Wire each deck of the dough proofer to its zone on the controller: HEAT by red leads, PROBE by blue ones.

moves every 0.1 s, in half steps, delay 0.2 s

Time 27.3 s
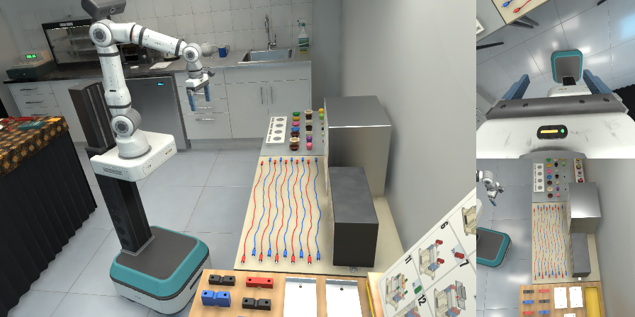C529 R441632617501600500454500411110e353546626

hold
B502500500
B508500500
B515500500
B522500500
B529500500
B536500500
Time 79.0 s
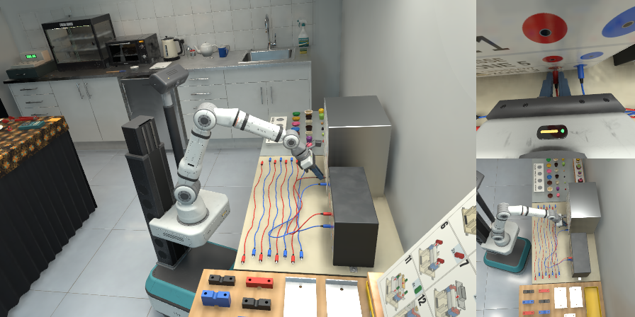C529 R569715576556582490484500401010e449635591

R522502497
hold
hold
hold
R506498498
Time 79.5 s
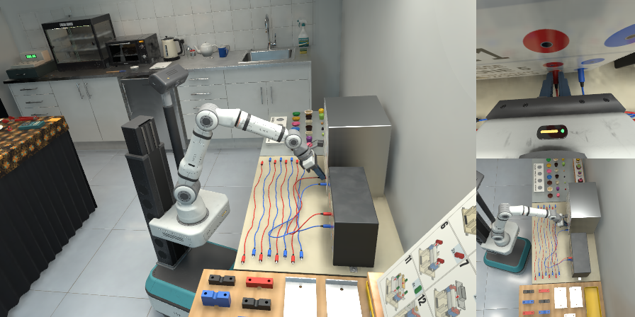C529 R570715576555583490483499401010e451636590

R498496500
R496496500
hold
hold
R496496500500500500511
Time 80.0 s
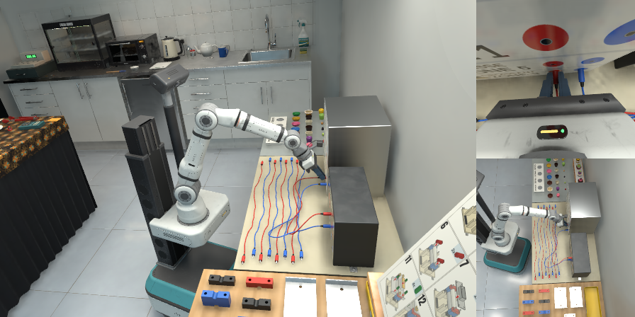C529 R570715576557582490484500401010e450636590

hold
hold
hold
hold
hold
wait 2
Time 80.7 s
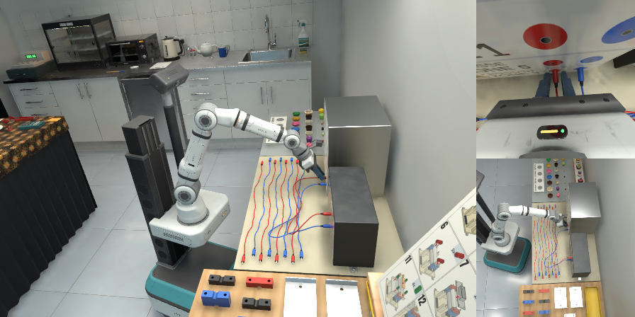C529 R570715576557582490484500401021e450635590

R494494502
R486486503
R474476509500496500500
R467470515500492500500
R467472527500484500500
R474480537500474500500
R482492545500466500500
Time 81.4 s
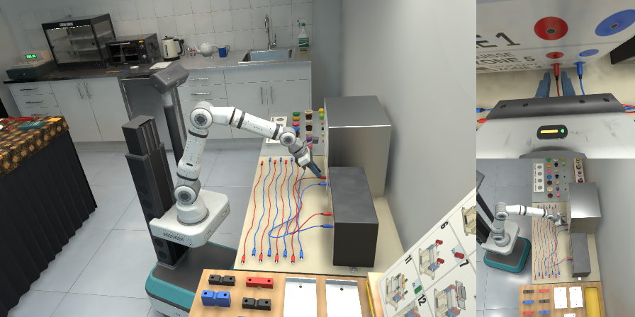C529 R565711578557582492486500401021e444633591

R490498550502462500500
R492504552502460502500
R492508552500460500500
R492508552500460500500
R492510552500460500500
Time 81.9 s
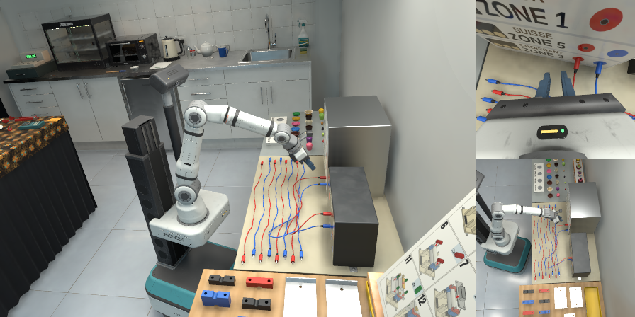C529 R560709589556582509516500401021e439632592

R492510550502460500500
R490510552502460500500
R490510552500460500500
R492510552500460500500
R492510552500460500500
